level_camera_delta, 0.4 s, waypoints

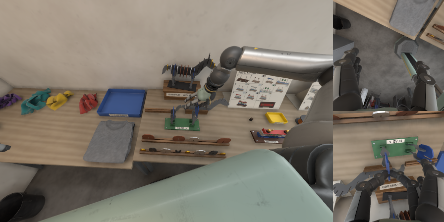R 192 517 425, -13 99 11, -99 -13 4, 0, tips 0 -8 144, 23 78 145, 0 8 146, -23 78 145. L -507 293 77, 0 100 0, 96 0 28, 126, tips 0 76 145, 23 -74 147, 0 -74 147, -23 -74 147. Base. Head -16 53. Camera 753, 0 80 60, 100 0 0

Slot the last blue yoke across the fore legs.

R500511500t500514493i500500500m500479489r500500500 L500500500500500500500 B500500500 E501500
